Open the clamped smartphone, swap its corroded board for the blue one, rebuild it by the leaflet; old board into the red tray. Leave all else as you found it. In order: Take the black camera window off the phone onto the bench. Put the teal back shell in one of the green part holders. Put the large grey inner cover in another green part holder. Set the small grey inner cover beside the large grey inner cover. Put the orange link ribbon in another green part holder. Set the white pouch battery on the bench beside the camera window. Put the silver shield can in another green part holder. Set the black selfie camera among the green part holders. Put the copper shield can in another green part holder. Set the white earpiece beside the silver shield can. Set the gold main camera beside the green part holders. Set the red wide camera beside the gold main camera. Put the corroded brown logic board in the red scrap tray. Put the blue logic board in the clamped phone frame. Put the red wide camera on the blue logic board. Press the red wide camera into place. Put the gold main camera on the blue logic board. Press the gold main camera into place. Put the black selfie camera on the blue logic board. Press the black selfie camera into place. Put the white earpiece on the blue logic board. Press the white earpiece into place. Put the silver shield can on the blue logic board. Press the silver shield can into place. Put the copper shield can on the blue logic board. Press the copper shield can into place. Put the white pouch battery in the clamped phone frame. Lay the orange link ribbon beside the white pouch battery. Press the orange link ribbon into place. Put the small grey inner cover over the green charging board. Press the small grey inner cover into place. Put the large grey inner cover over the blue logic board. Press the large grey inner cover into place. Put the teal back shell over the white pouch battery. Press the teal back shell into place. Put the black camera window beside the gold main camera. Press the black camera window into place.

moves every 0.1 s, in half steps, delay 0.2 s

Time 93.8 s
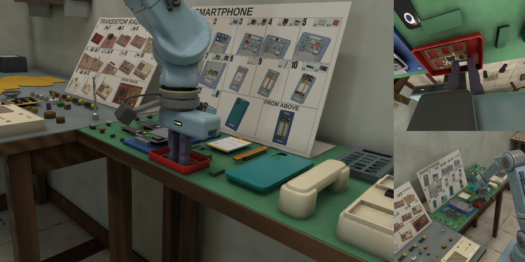C516 R495554385500600501571500430014e441446361

hold
R500500500500500500503
hold
hold
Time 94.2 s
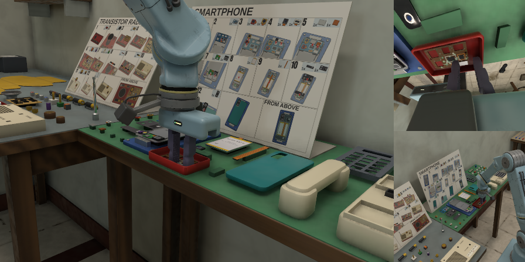C516 R495554385500600501571500430022e441446361

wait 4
R498496501
R498484501
R499472503500498500530
R498472505500492500500
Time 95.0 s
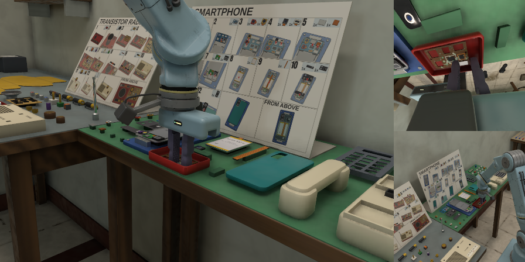C516 R495553385500600501571500430019e440446361

R499476512500482500500
R498480526500472500500
R494484541500466500500
R490490555500462500500
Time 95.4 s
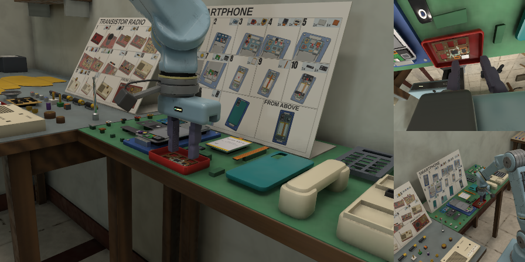C516 R495547387500600501578500437049e438444360

R488496560500462500500
R490500564500462500500
R490500564500464500500
R488500565500464500500
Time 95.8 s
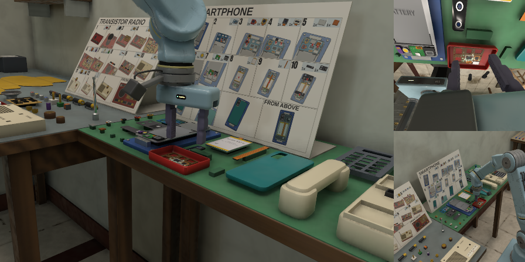C516 R493546399500600501592500461049e438445364

R489500566500462500500
R489500566500462500500
R488500565500462500500
R490500564500464500500e515516520
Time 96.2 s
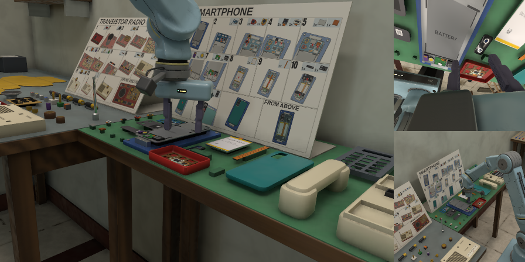C516 R490545414500600501599500488049e440448369

R490500564500464500500
R490502564500464500500
R489500566502462499500
R490500564502462499500
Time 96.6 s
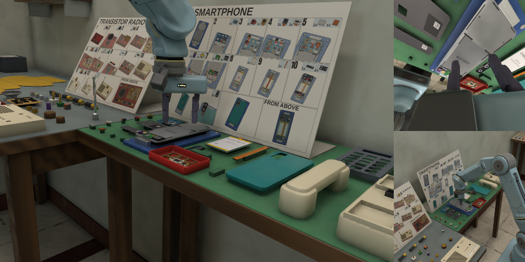C516 R487546428500600500599500516049e443452375

R490502564500464500500
R489506557500464500500
R492512549500464500500
R494516537500462500500
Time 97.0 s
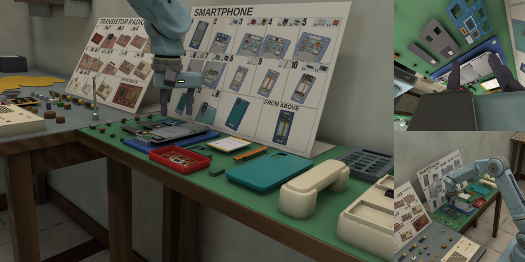C516 R485546441500600501590500543049e445456382

R496522527500464500500
R498520514500470500500
R499518507500476500500
R501510502502486499500
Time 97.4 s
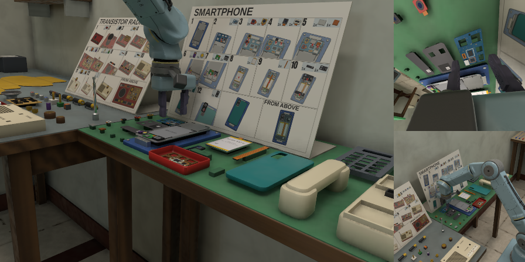C516 R483550449500600500575500566049e448461385

hold
R499500498
hold
hold
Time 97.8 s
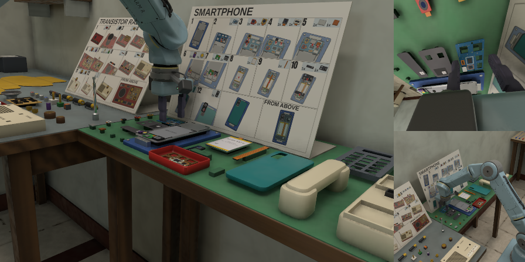C516 R483552449500600501569499572049e449461385

R500506500
R499510498
R499510498
R500506500
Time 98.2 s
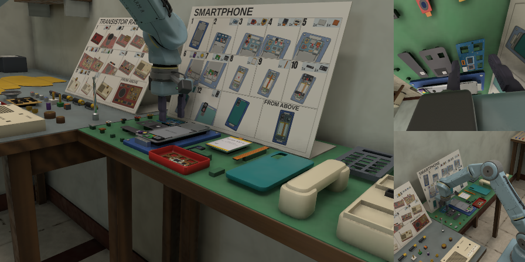C516 R483552449501600501569499572049e449461385

R501504502
R504502503
hold
hold
